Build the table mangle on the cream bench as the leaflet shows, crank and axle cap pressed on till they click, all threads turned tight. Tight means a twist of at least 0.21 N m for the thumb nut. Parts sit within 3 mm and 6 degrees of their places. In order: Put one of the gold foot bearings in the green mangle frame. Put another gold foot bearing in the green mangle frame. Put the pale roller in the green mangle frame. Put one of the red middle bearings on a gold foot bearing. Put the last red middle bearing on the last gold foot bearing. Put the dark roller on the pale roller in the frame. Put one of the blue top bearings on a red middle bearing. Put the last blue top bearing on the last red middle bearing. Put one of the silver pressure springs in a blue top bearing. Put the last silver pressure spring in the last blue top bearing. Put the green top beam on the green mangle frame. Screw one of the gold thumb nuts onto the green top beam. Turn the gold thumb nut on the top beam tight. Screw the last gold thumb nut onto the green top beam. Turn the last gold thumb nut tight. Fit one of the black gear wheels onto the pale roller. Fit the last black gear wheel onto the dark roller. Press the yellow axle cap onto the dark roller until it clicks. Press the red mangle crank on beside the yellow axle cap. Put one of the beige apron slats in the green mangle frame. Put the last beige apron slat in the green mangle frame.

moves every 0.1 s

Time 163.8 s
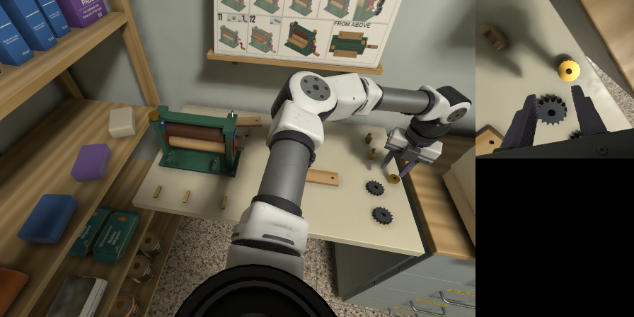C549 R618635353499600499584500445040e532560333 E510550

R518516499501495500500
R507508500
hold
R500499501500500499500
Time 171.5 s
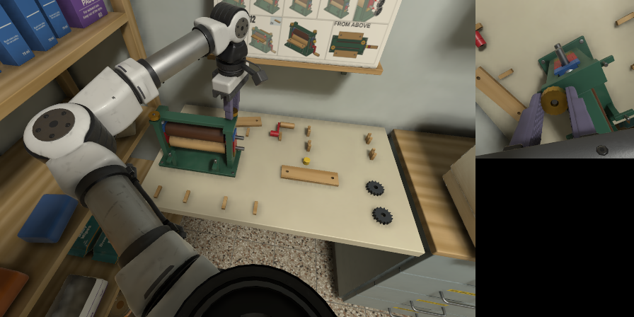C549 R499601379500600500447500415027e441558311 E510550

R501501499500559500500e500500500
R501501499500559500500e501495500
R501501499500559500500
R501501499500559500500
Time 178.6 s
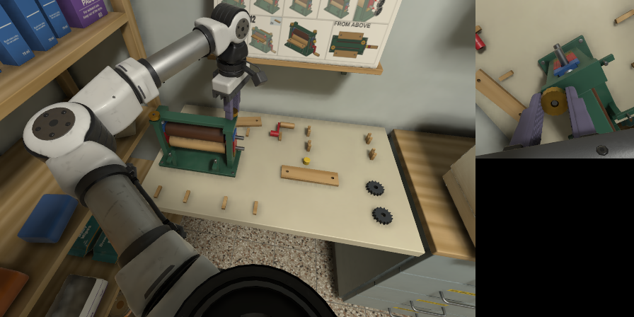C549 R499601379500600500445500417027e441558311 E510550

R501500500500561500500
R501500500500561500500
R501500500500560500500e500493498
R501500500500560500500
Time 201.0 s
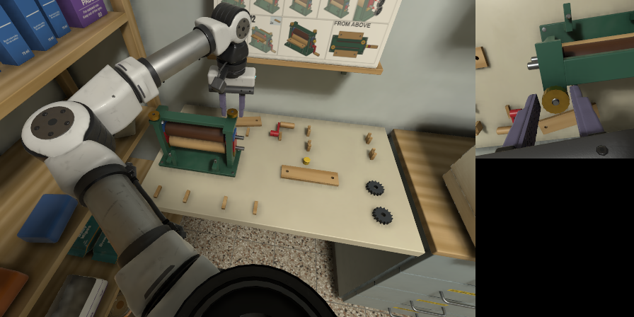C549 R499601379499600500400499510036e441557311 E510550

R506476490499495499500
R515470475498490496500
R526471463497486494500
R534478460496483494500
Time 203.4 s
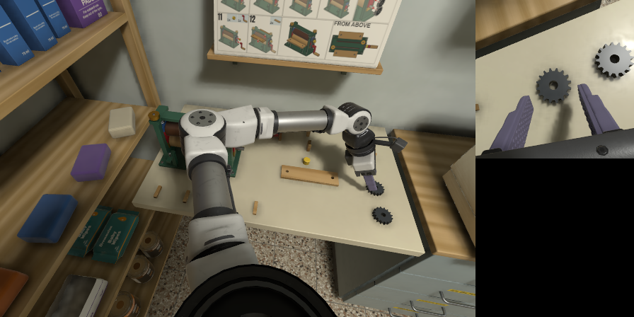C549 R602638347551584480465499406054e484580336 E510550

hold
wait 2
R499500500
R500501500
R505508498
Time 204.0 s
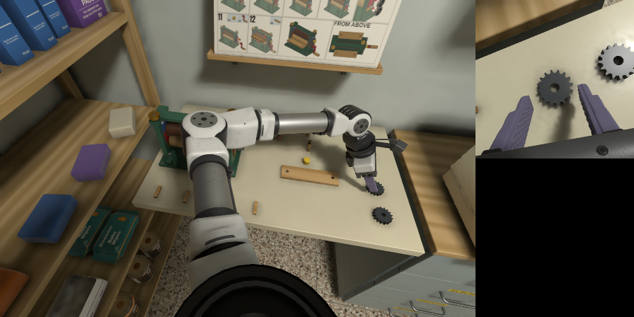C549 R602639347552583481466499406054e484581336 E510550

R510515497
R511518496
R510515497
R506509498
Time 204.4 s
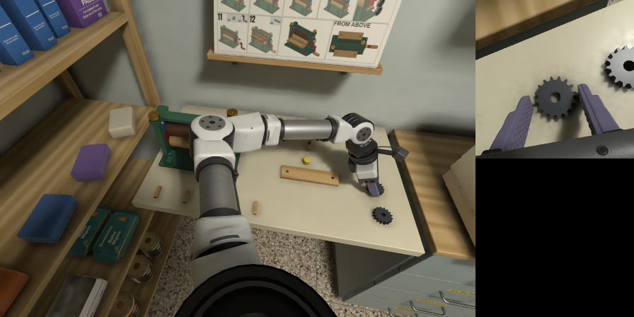C549 R606645346552583480466499406054e488584336 E510550

hold
hold
R500500500499500500460
R500500500499500500460
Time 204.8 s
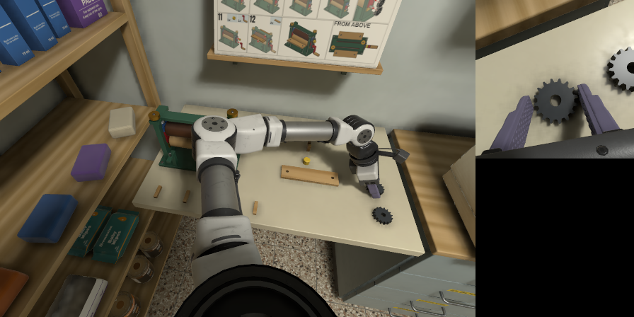C549 R607645346552583480466499406054e489584336 E510550

R500500500500500500460
R500500499500500500460
R500500499500500500490
R500500500500500500490
R500500500500500500490
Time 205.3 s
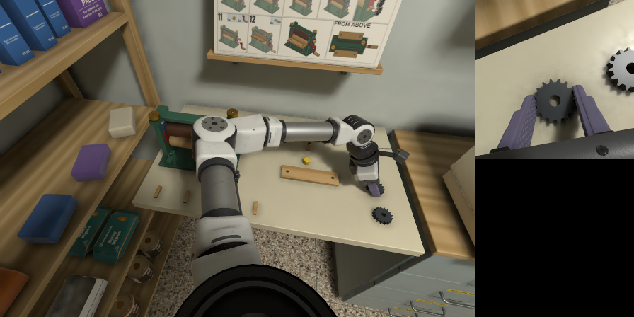C549 R607646346552583480466499406044e489584336 E510550

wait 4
R498488501500500501500
R493478502501499502500
R476476507503498508500
R457484510505497514500
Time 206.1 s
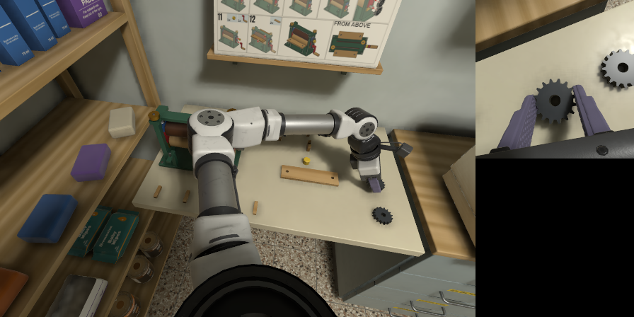C549 R603639347548586482467499406044e487579337 E510550

R445490513506496518500
R442495514506495519500
R442498514507495520500
R442498514507495520500
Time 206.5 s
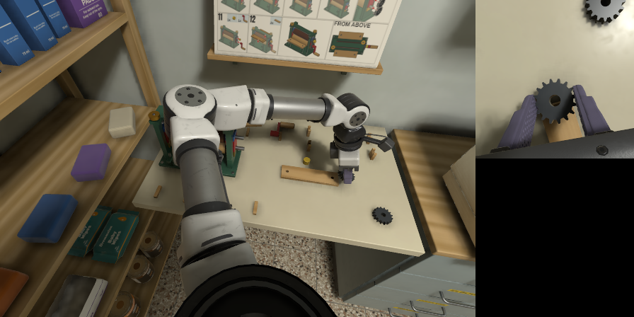C549 R581637352526596493473500404044e479564334 E510550

R443498514508495520500
R446498514508495519500
R450498513508495519500
R454497511508495519500
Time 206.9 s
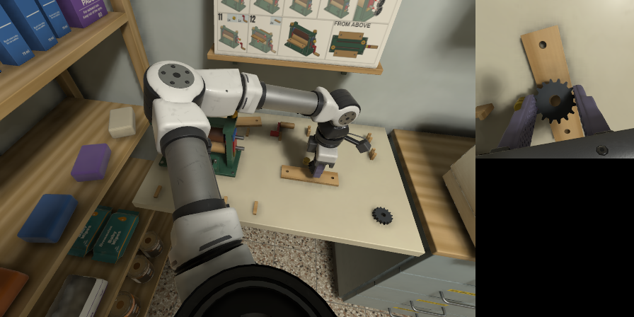C549 R559636358500600505479505402044e475552331 E510550

R459497511509495519500
R462497510509495518500e504490498
R466496509510495518500e505495500
R468496509510495518500e506500502
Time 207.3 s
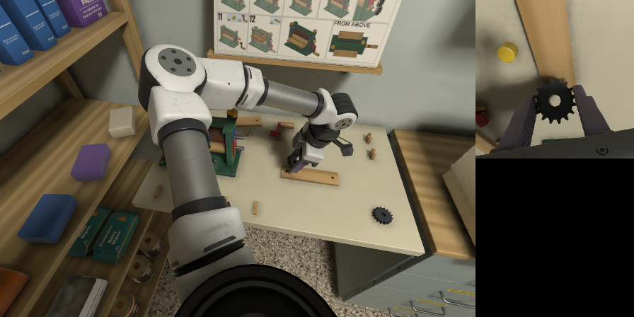C549 R543635362474595517484513402044e476546330 E510550

R471495508510496518500e509503504
R473496507510496518500e511501504
R474495507510496518500
R474494508510495518500
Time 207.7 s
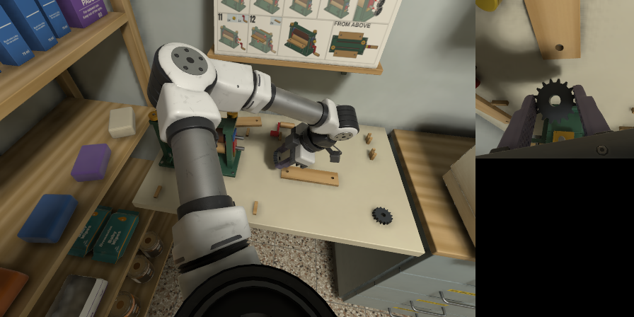C549 R532633365451583528485523404044e481546331 E510550

R474493507510495518500
R474494507510496518500
R473493507510496518500
R471494507510496517500
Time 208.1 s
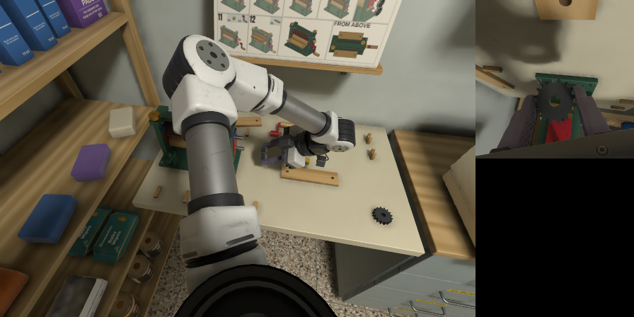C549 R521631369431563534484533407044e488544332 E510550

R470495506508497513500
R471497506505498508500
R481498504
R492499501
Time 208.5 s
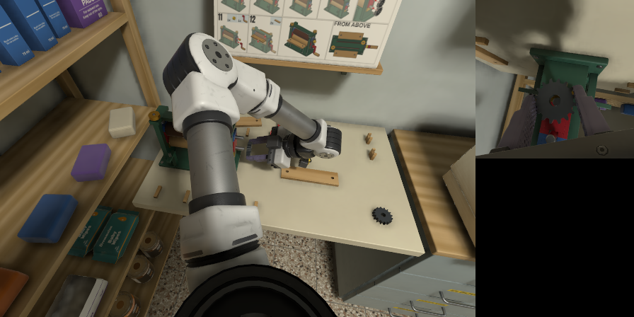C549 R510629371422551536483538409044e487543332 E510550

hold
hold
hold
R497500501
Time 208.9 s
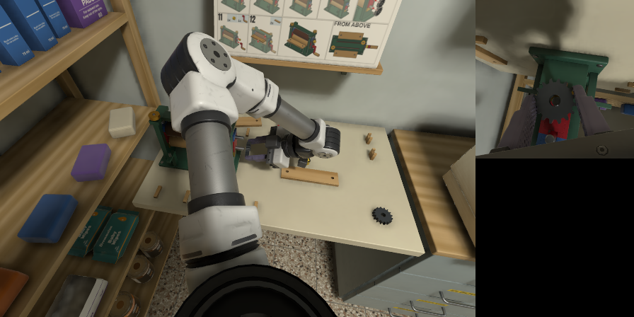C549 R510629371422551536483538409044e487543332 E510550

R494500501
R492500501
R492499501
hold
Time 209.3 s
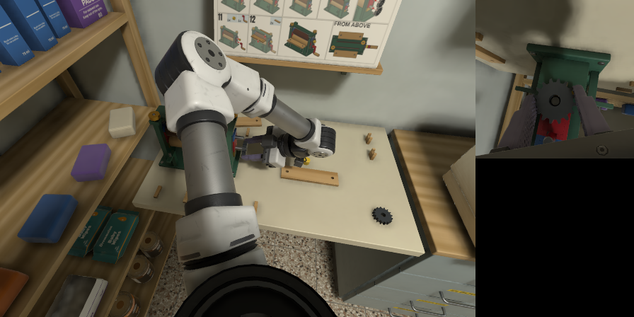C549 R507629371422551537483538409044e485543331 E510550

hold
hold
R494500501
R488500502
R486500502
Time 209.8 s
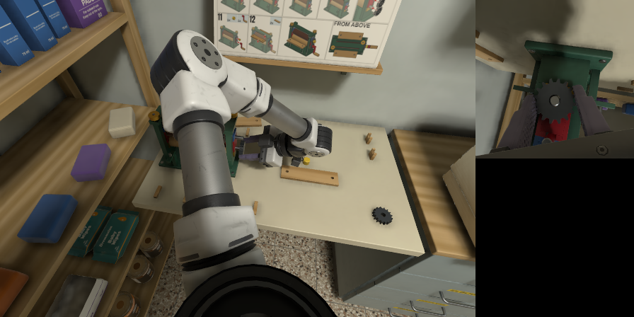C549 R505629372422551536483538409044e483542330 E510550

R491500502500500500510
R496500501500500500507
hold
hold
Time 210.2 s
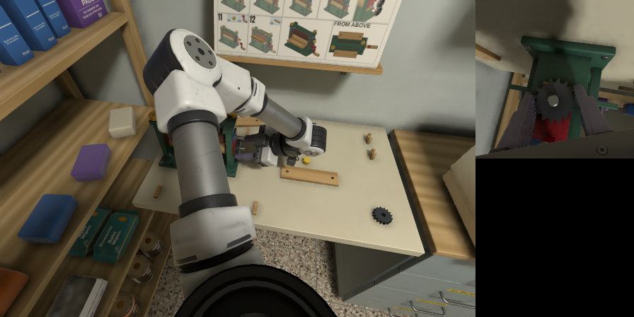C549 R502629372422551536483538409051e482541330 E510550

hold
hold
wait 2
R513498495500500498504
R528496490500500495500
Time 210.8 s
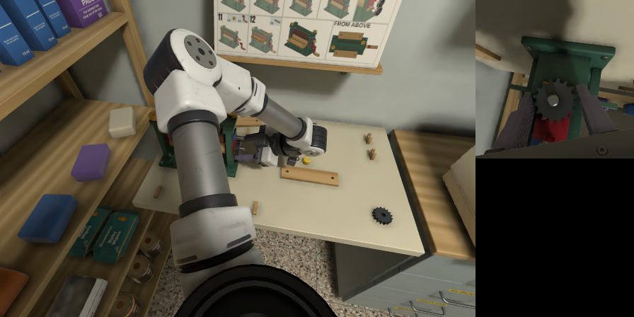C549 R504629372423552536483538409051e482541330 E510550

R538499484500501489500
R540503481500501484500
R540506479500501480500
R540506479500501479500
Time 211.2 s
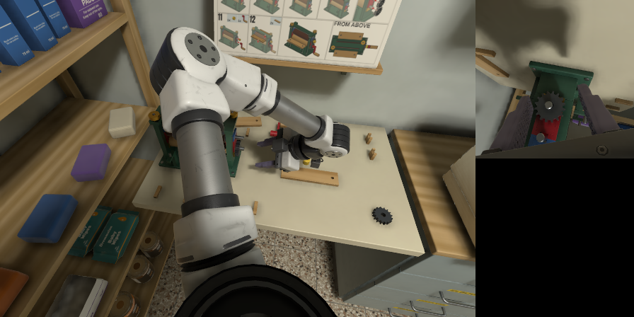C549 R520629365435566538490541410055e483541330 E510550

R540507479499501479500
R541507479499501479500
R541506479499501479500e490512501
R541505478499500479500
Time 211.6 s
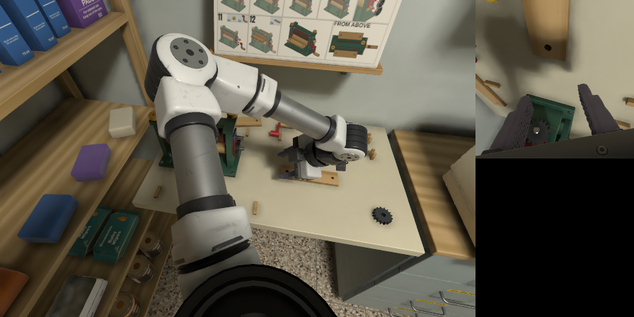C549 R536632356457582538501542409055e480543330 E510550

R541505478498500479500
R541505478497500479500
R541505479497500479500
R541504478497500479500
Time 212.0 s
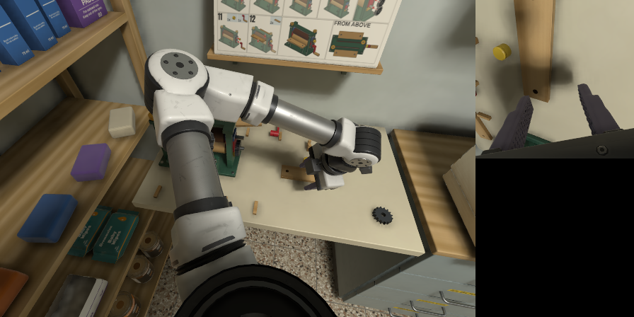C549 R552634347483592534512537408055e477549331 E510550

R541504478496500479500
R541504478496500479500
R541503478495500480500
R542502478495500480500
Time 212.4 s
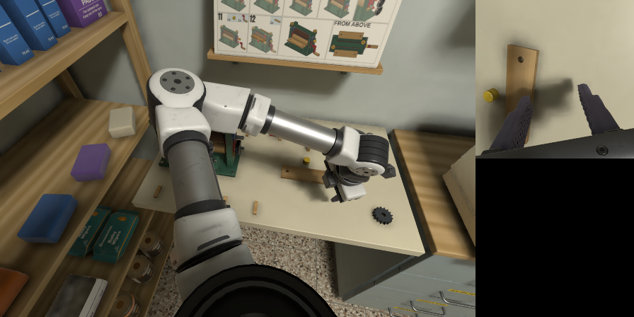C549 R569635338509595529522527406055e476558332 E510550

R542502477494500480500
R541502477494500480500
R541502477494500480500
R541503478494500480500
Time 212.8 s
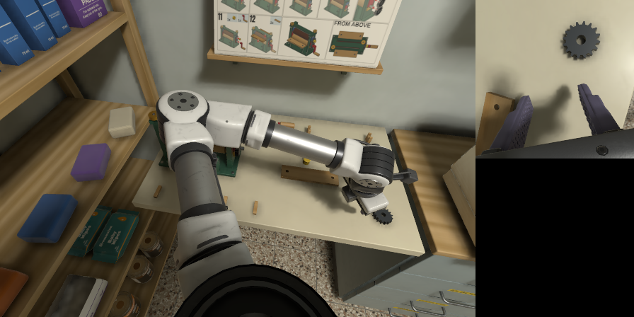C549 R585636329535591521527512405055e477570334 E510550

R538506482494500482500
R533509486495500486500
R520507492498500492500
R508503497
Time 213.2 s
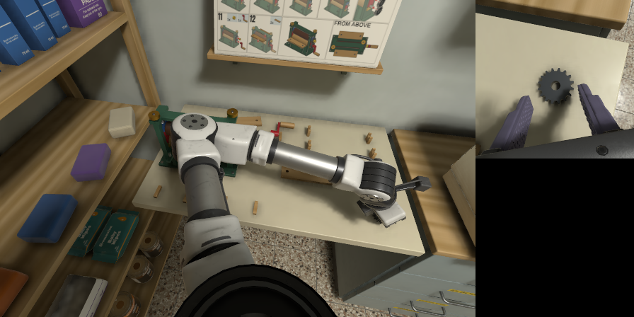C549 R598638322552584515529500404055e480582335 E510550

R501500500500500499500
hold
hold
R504508502
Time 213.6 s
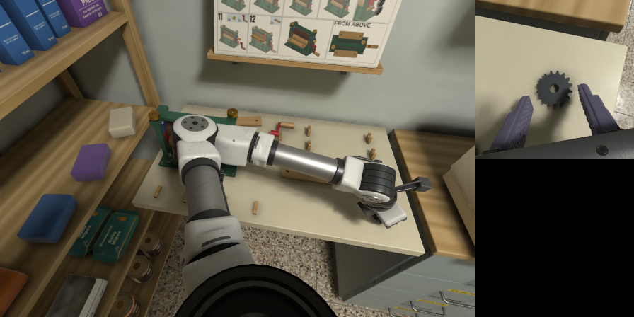C549 R599639322553583515529499404055e480582335 E510550

R509516503
R512519504
R510515503
R506509502
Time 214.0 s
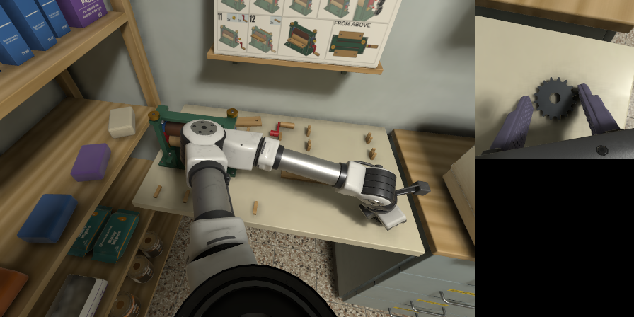C549 R602645324553583515529499404055e483586335 E510550

hold
hold
R500500500500500500460
R500500500500500500460
R500500500500500500460
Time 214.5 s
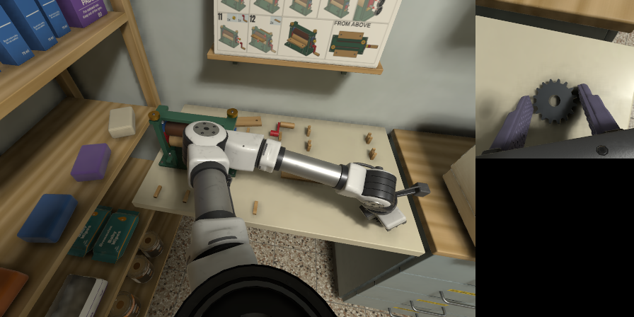C549 R603645324553583515529499404051e484587335 E510550

hold
R500500500500500500460
R500500500500500500490
R500500500500500500490
R500500500500500500490
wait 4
R499490501
R496480502500500502500
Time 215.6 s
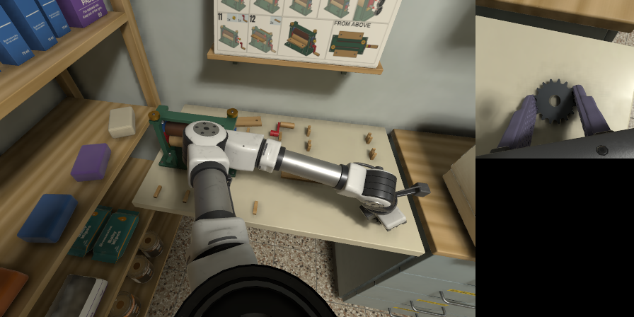C549 R603645324553584515529499404044e484586335 E510550

R485476508502501508500
R473480514504502514500
R464486519505502518500
R461491521505502520500
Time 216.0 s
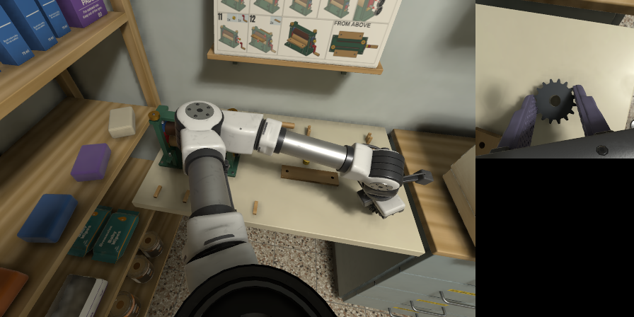C549 R594637329539590518526508404044e482573336 E510550

R460493522504502521500
R460493522504502521500
R460492521504502521500
R460492521504502521500
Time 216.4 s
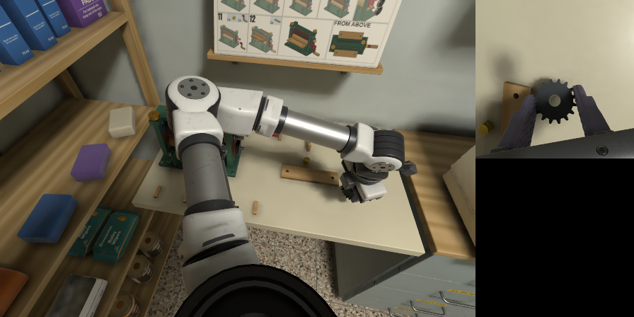C549 R578634337513596523519521404044e482560335 E510550

R460491521503502521500
R460491521502502521500
R460491521502502521500
R460491521502502521500
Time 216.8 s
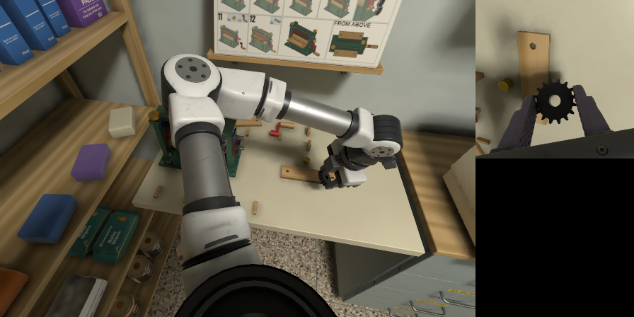C549 R562630346486595527509528404044e483550333 E510550

R460490520501502521500
R460489520500501521500
R461489520500501521500
R461489520500501521500
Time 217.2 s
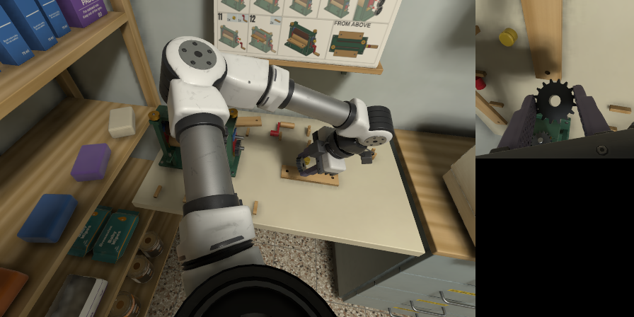C549 R546626354460587528498530405044e485544331 E510550

R461489520499501521500
R461489520499501521500
R462488519498501521500
R462488519498501520500
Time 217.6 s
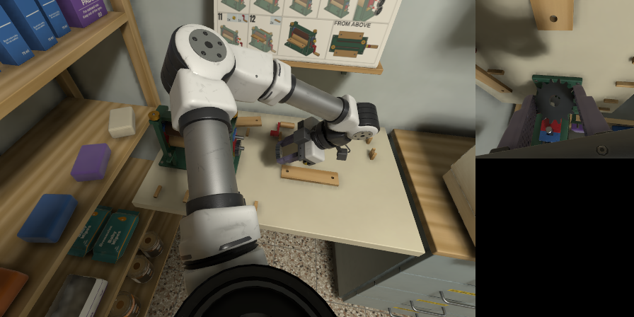C549 R530622362437572528488526404044e487540330 E510550

R460488520498501520500
R459489519498500519500
R463492514499500513500
R471496509500500506500
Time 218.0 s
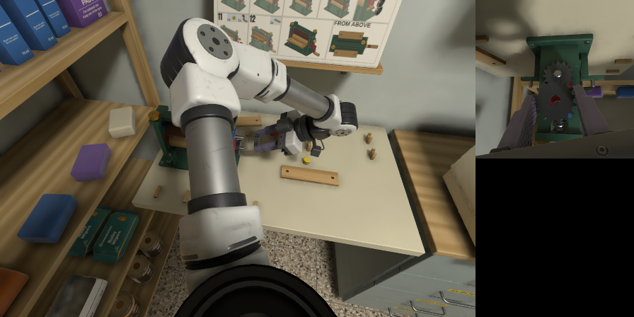C549 R514618370421556526483520404044e487538329 E510550

R483498504500500502500
hold
hold
hold
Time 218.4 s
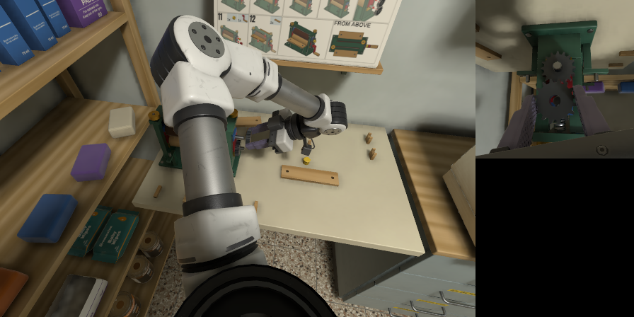C549 R510617371420554526482520404044e485537329 E510550

hold
R497500500
R494500500500501500500
R492500501
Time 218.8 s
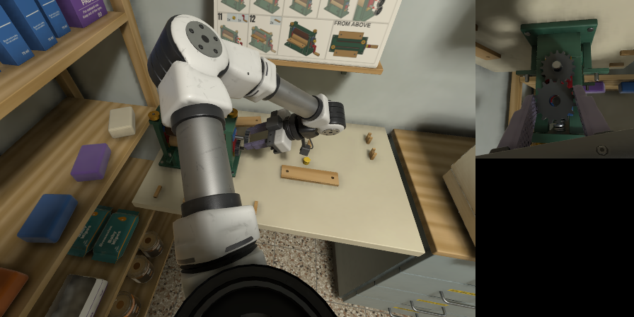C549 R509617371420554527481520404044e484537328 E510550

R493500501
R495500500
hold
hold
hold
